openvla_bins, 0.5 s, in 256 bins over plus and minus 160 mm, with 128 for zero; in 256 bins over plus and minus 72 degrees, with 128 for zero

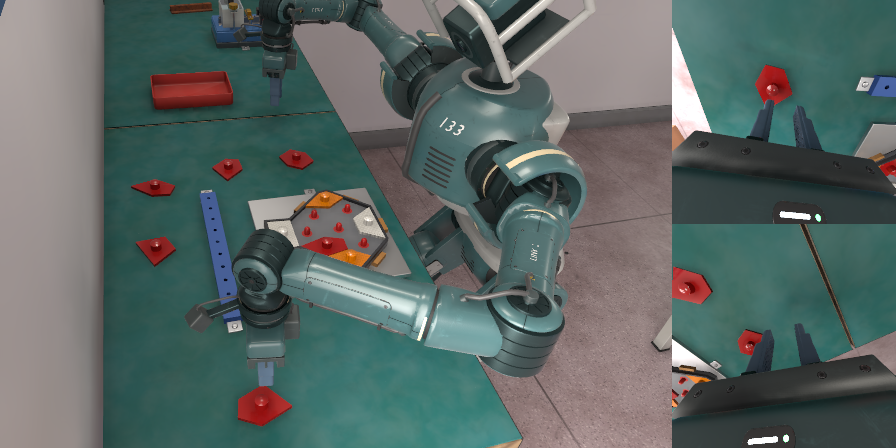R -139 -297 1348, -8 76 65, 6 -64 76, 30. L -100 202 822, -7 76 65, -11 -65 75, 28. Base. Camera 762, 8 -76 -64

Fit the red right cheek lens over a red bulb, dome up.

128 128 128 128 128 128 70 124 149 129 128 128 129 66 128 128 128
